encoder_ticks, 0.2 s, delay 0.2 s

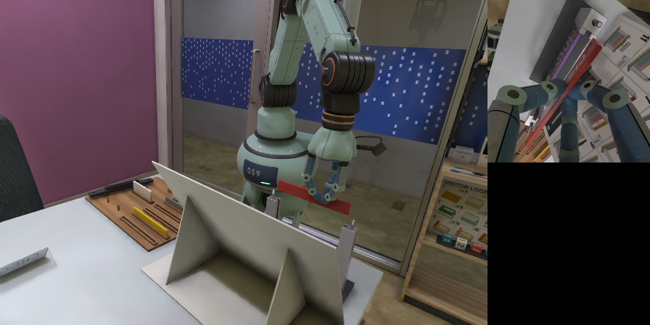R joints -38 31 91 -6 53 48, 415 332 224, 0 0 -100, 99 -12 0, 1, tips 0 -12 146, 4 5 145, -7 5 143. Torso joints 282. Base. Camera 994 461 491, -82 -47 -34, -52 85 7
1614,2398,3081,1982,2651,2599,1,0,-12,146,4,5,145,-7,5,143,282,0,0,2048

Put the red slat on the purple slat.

1626,2427,3066,2019,2654,2560,8,0,6,135,-14,-10,130,10,-5,131,282,0,0,2048
